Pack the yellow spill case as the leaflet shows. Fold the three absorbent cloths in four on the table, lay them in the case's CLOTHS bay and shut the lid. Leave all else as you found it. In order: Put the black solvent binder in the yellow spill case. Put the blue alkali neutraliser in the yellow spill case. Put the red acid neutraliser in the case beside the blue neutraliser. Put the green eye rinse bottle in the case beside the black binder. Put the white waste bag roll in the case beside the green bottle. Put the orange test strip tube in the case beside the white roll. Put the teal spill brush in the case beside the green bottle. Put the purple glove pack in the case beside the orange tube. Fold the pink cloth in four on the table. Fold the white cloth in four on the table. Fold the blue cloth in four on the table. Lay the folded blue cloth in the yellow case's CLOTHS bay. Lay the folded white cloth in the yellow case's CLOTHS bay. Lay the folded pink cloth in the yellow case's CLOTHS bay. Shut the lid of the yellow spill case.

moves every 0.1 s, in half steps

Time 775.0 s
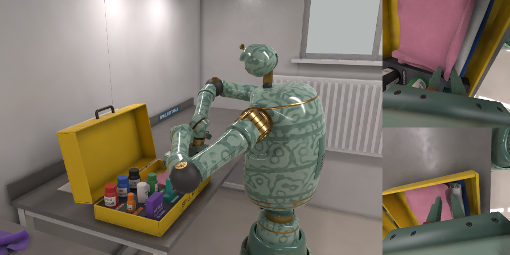C516 R498645589486599507589516458023e526563649 L481645554486599507590515458023e492599478

R503486501498500496500 L504486498498500496500
R506472499496500493504 L505472497496502493504
R507458496495500489500 L507458496496502491500
R505448497494500487505 L505448497495500489500
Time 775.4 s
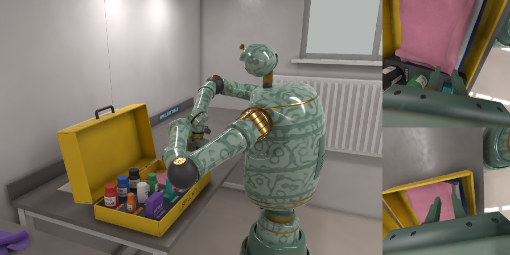C516 R499638589492600504590509457029e527560651 L482638553492600505590510457027e490596479

R501442502495500489500 L500444500495500489500
R495440504496500491500 L493440504496500491505
R493442508496500493500 L489440505496500493500
R495444512497500495504 L487440506496500493500
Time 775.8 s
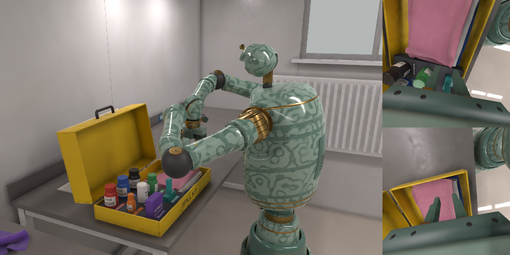C516 R498625590498600501590502457033e529555653 L480625553498600501590502457032e486589482

R499452521498500496500 L486440507499500498500
R509462531 L481442507502500504504
R518470540501500502500 L477444507504500507500
R521474548502500504504 L474446506504500509500
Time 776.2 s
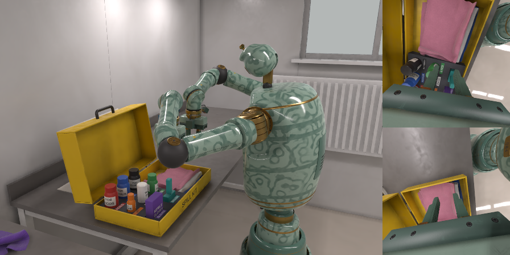C516 R500617598498600501590502457037e533549659 L476613555495600503590506457036e483582485

R522476554 L473444504504500509500
R525478555501500502500 L471444505504500509503e496460506
R525478555502500504500 L472444507503500512500
R524478553504500503504 L474446506503500512500
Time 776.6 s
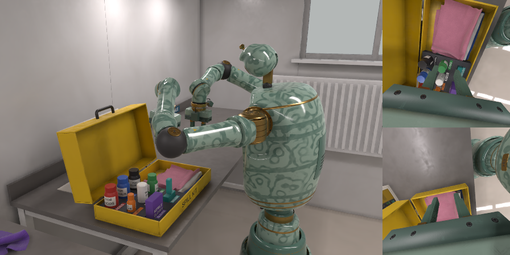C516 R505613609495600501590505457041e539545671 L469601556488599506589514457039e482574486

R526482552 L476452505504500509500
R526488554503498501500 L477458503504500509500e501474502
R527492556503496501500 L479462503504500509500e502476499
R527494556502494499500 L482468504504500509503
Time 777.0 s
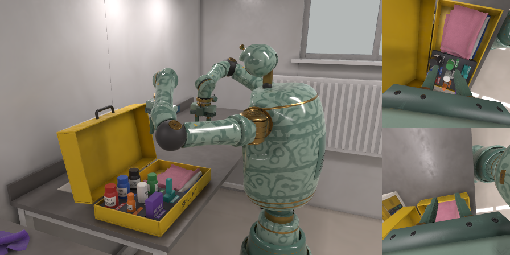C516 R511610621494600503591506459041e548543681 L465592557482598509588520458039e482569487

R527494556500494500500 L481472503504500507500
R527496556500496500503 L481472503504500507500
R529496555502496499500 L484472503504500507500
R529496555503494501503 L484472503504500507500
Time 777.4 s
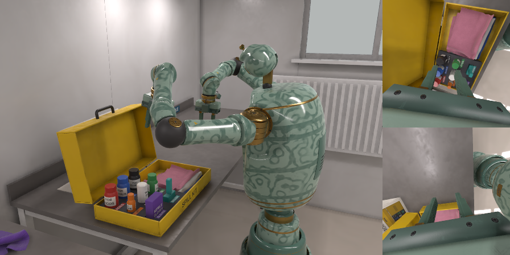C516 R517609633494600502593506463046e558543690 L460586558477597512587526458042e482567488

R527496556503494501500 L483472502504500509500
R527496556502496499500 L483472502504500509500
R526496554502496499500 L481472503504500507500
R527498556503494501500 L481470503504500507503
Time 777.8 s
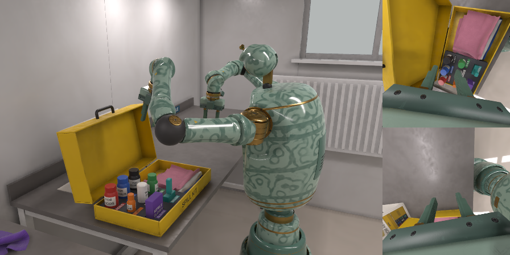C516 R523609645493600503594507467046e569544699 L456580558471595514585532459042e481565489

R529498555503494501500 L484472503504498507500e503480501
R529496555502494499503 L484472503504500507500e505476496
R527496556500496500500 L483470502504500509500e503486501
R526496554501496502500 L483472502504500507500
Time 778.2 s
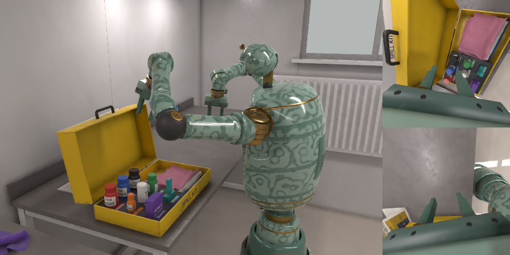C516 R529608657492600503595508471049e583546705 L452574559466592517584538460045e482562489

R524496548503496501500 L484476503504500507500
R522496540502496499500 L487478502503500505500
R517498530 L491484500502500504500
R511498522502498499500 L494488501502500504500
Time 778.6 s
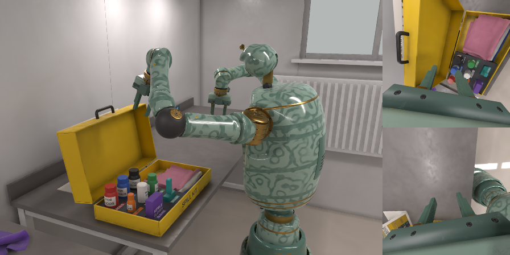C516 R533608665492600503596508473049e593549708 L450570560463591519582541461045e481561490

R505498511
hold
R502500499
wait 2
R502498499 L500500500
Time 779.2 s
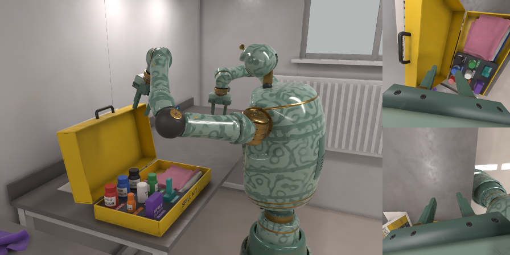C516 R533608666493600504596508474049e594549708 L449570560462591519582542461045e481561490

R502494499
R500490500e500494500 Le501496497
R500486500 L502500499
R502482499501500502500e502490499 Le505494496
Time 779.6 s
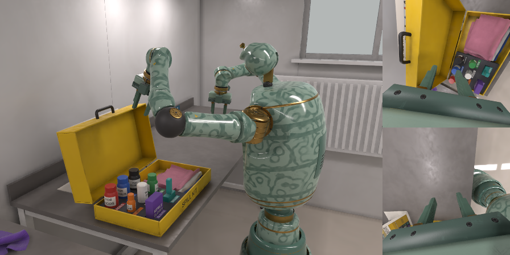C516 R533606666493600504596508474049e594548708 L449570560462591519582542461045e481560490

R502480499e502488499 Le505494496
R500476500e502482499 Le505492496
R502474499e502480499 Le505492496
R502472499e504478498 L500502500e506492495
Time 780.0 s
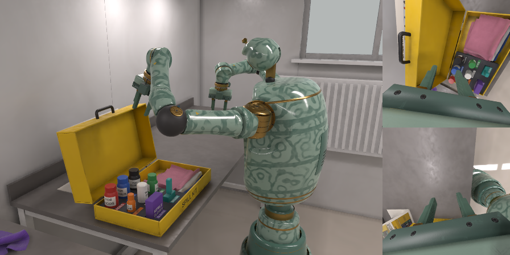C516 R533601666492600504596509474049e595545708 L449570560462591519582542461045e482558489

R500470500e503474496 Le506488495
R500466500e503472496 Le508486494
R500462500e503468496 Le510484493
R502462499e503466496 Le510484493
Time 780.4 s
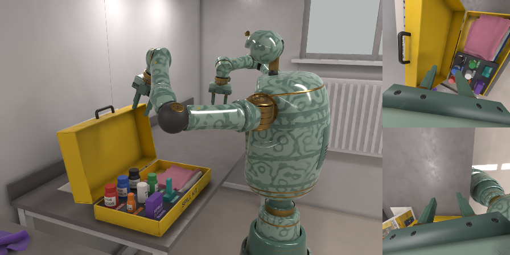C516 R533594666492600504596509474049e595539707 L449570560462591519582542461045e484556488

R502460499e505464496 Le510484493
R502458499e505464496 Le510484493
R500456500e505462496 L499500498e510482493
R500454500e505462496 Le510482493
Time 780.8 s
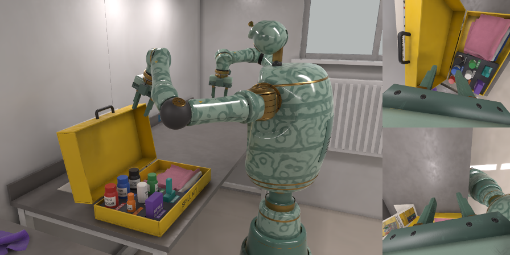C516 R533584666492600504596509474049e596530706 L449570560462591519582542461045e486552486

R502454499e503464496 Le508484494
R500456500e503464496 Le509482496
R500460500e503462496 Le509480496
R502460499e503462496 Le509480496
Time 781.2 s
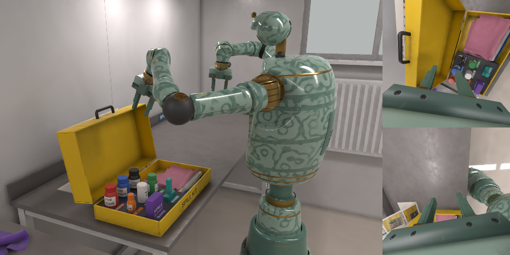C516 R533575666492600504596509474049e597522705 L449570560462591519582542461045e488548485

R502462499e503464496 Le509478496
R500462500e501466497 Le509480496
R500462500e501464497 Le509480496
R500460500e503462496 L502498499500498500500e509478496
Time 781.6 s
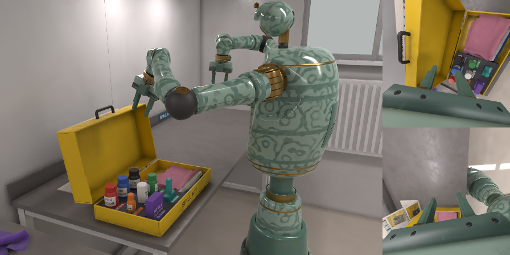C516 R533567666492600504596509474049e597514705 L449570560462591519582542461045e490544484

R502462499e501464497 Le507478496
R502464499e501466497 L502500499e509480496
R500460500e501464497 Le509478496
R500460500e501464497 Le507478496
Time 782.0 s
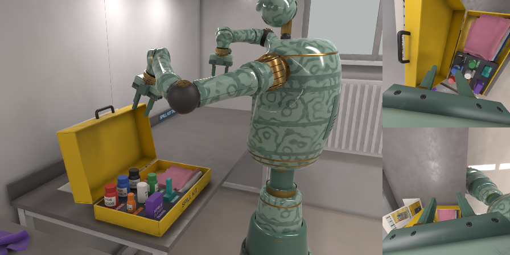C516 R533558666492600504596509474049e597507704 L449570560462591519582542462045e492539483

R500466500e502468499 Le507480496
R500468500e502468499 Le508480498
R500466500e500468500 L500498500e508478498
R502468499e500466500 Le508474498
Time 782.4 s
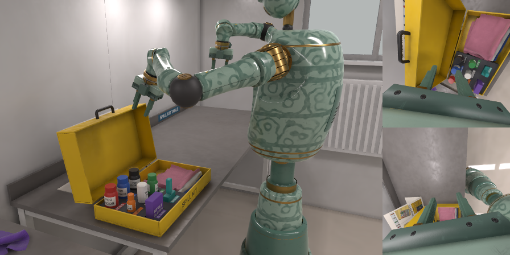C516 R533551666492600504596509474049e598499704 L449570560462591519582542462045e493534482

R502472499e502470499 Le508478498
R500474500e502476499 L502498499e505484497
R500478500e500482500 Le504486498
R500480500e500484500 Le503488501
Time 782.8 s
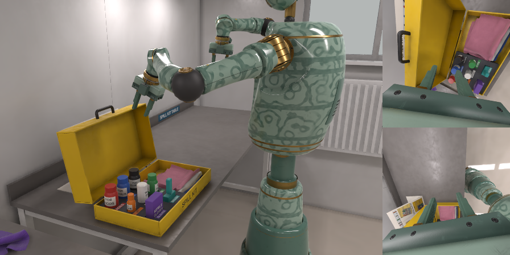C516 R533546666492600504596509474049e598494704 L449570560462591519582542462045e495530482

R502484499e500486500
R502486499
R502490499
R500494500
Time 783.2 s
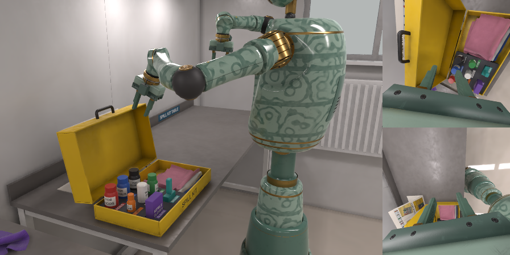C516 R533543666492600504596509474049e598492704 L449570560462591519582542462045e495529482

hold
hold
hold
L491492504497500499500
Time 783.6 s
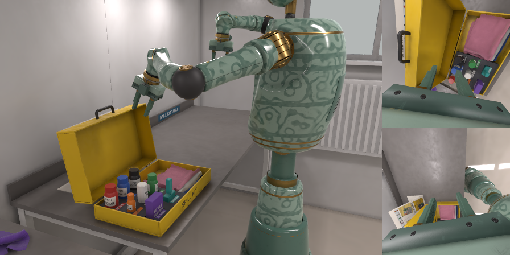C516 R533543666492600504596509474049e598492704 L449570560462591519582542462045e495529482

L478486511496500497496
L466482517498500496500
L459478520497500495497
L453474523497500495500
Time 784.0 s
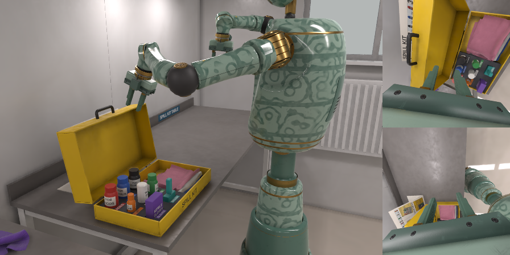C516 R533543666492600504596509474049e598492704 L441566564466592517584538461037e491528489

L452472526497500495497
L451472526496500495500
L450474525495500494500
L450480525496500493500
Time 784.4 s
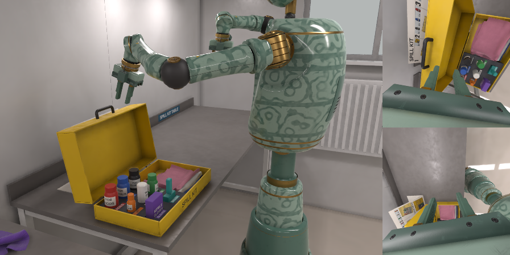C516 R533543666492600504596509474049e598492704 L430561569471595514586532459034e486525501

L450486525497500495496
L448496526496500493500
L446504526496500491500
L446508526496500493500
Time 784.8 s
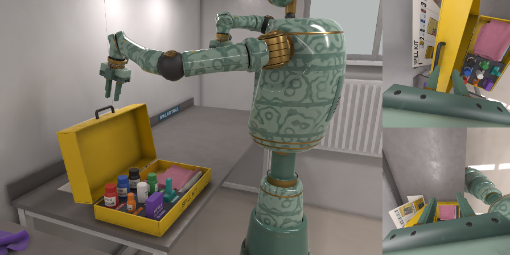C516 R533543666492600504596509474049e598492704 L418560575478597511587525458030e483522518

L448510526496500493500
L462518519496500495500
L475524512
L485526505
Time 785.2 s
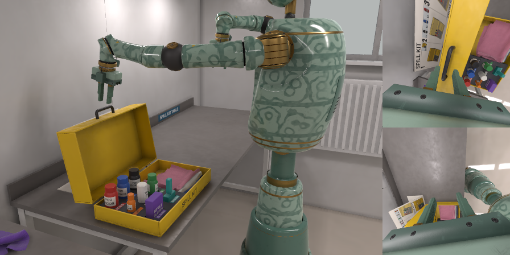C516 R533543666492600504596509474049e598492704 L411565579482598509588520457030e484517537

L492520502
L497512499
L499504498500498500500
hold
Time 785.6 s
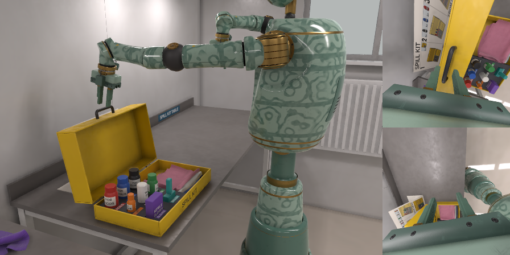C516 R533543666492600504596509474049e598492704 L410567579481598509588521458030e484517539

hold
L500498500500500500497
L500504500
L500508500
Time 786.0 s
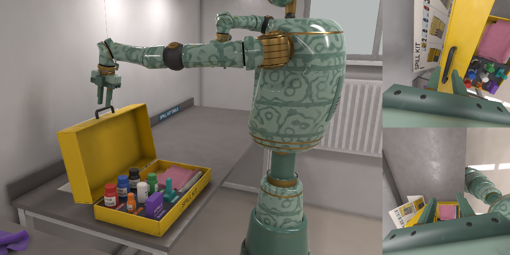C516 R533543666492600504596509474049e598492704 L410568579481598509588520458027e485517540

L498510501
L498510501
L501508502
L500510500
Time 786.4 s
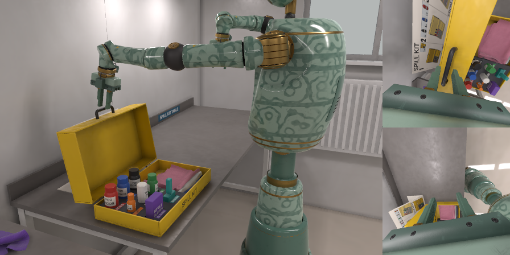C516 R533543666492600504596509474049e598492704 L410570579481598509588520458027e485517542

L498510501
L498510501
L500510500
L500510500
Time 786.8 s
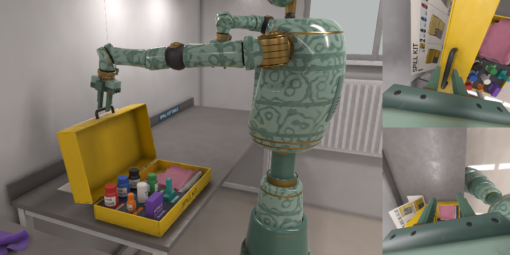C516 R533543666492600504596509474049e598492704 L410573579481598509588520458027e486517545

L500510500501500502500
L498508501e504498507
L499508498e508488525
L501504502e507490523
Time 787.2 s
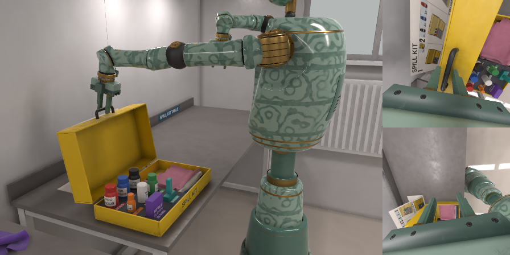C516 R533543666492600504596509474049e598491704 L409575579481598509588521458027e487516547

hold
hold
hold
hold
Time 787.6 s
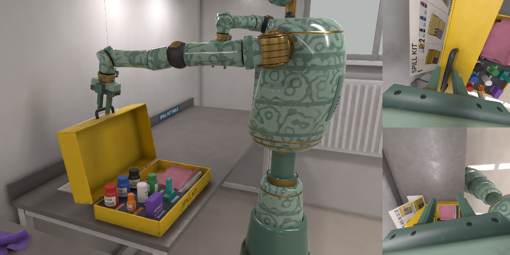C516 R533543666492600504596509474049e598491704 L409575579481598509588521458027e487516548

L502500499500500500495
hold
L502498499500500500495
hold
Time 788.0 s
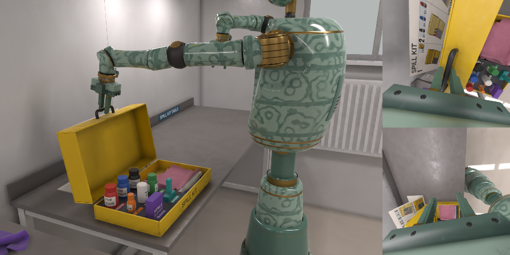C516 R533543666492600504596509474049e598491704 L409575579481598509588521458017e487516548

L500498500500500500495
hold
L500500500500500500497
hold
L500500500500500500497
hold
L500500500500500500497
L500500500500500500497
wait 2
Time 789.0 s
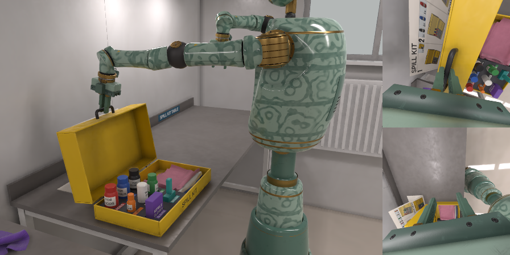C516 R533543666492600504596509474049e598491704 L409575579481598509588521458012e487516548

L504498500e490522456
L513494494501498502500
L523490489502498504500
L532488484504498505500
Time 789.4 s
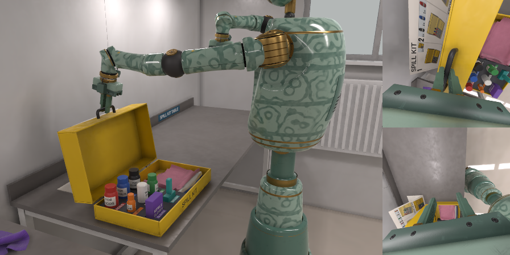C516 R532543666492600504596509474049e598491704 L411574579479597509588523458012e484523534

L538488481504500503500
L539488481504500503500
L538490481504498503500
L536492482504498503500
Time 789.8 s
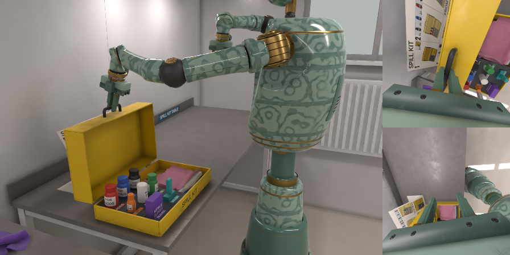C516 R533543666492600504596509474049e598491704 L419572575475596512587528459012e484528518

L537492480504500503500
L537494480
L537496480501498502497
L537496480502498504500
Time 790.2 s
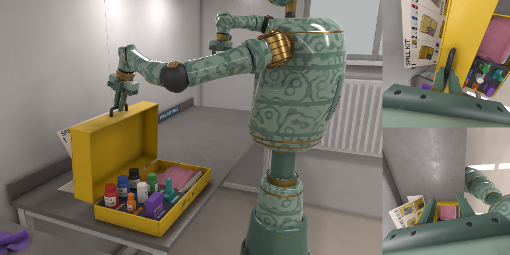C516 R533543666492600504596509474049e598491704 L427571571471595513586531459012e486530507

L537498480502500504500
L535500481504500503500
L535500481504498503500
L535502481502498504500
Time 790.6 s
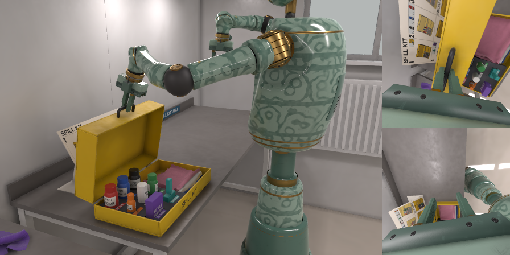C516 R533543666492600504596509474049e598491704 L435570568468593516584536460012e489530497

L535504481502498504500
L535504481502500504500
L535506481502500504500
L534506479502498504500
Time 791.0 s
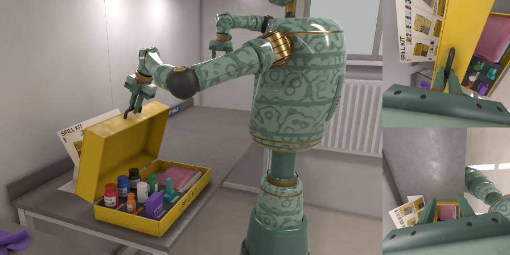C516 R533543666492600504596509474049e598491704 L443571564464592517583540461012e492531489

L531508481502498504500
L523506484
L518506487502500499500
L511504490502500499500
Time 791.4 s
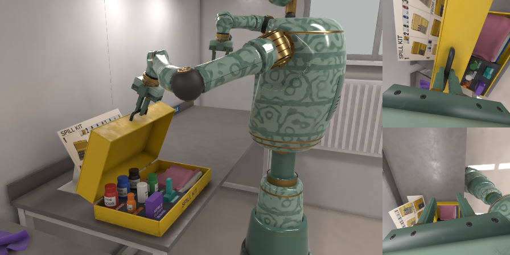C516 R533543666492600504596509474049e598491704 L449572562462591518582542461012e495531484

L505502493
L500502496500498500500
hold
hold
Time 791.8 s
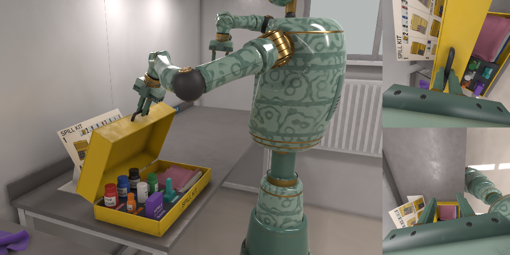C516 R533543666492600504596509474049e598491704 L450572561462590519582543461012e495531483

L503504492
L512506488499498503500
L518510482500498504500
L523512480500498504500
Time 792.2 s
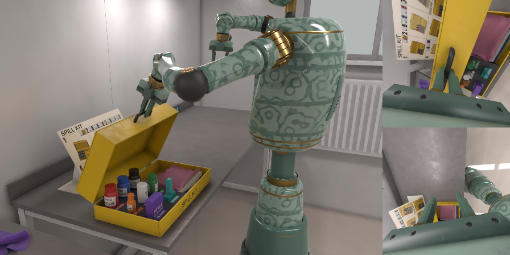C516 R533543667492600504596509474049e598491704 L453573559459589519581545462012e497531480

L527516478502498504500
L529518477503500505500
L529520477
L527520478500498504500
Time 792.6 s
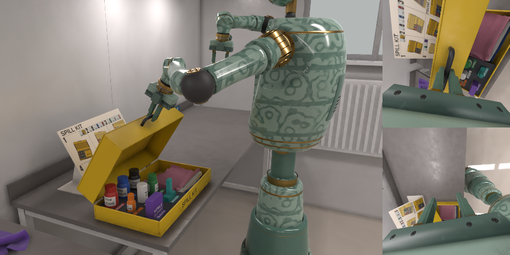C516 R533543666492600504596509474049e598491704 L461576556456587521579549463012e501531474

L527522478500498504500
L527522478501498506500
L524524477
L524524477502500504500
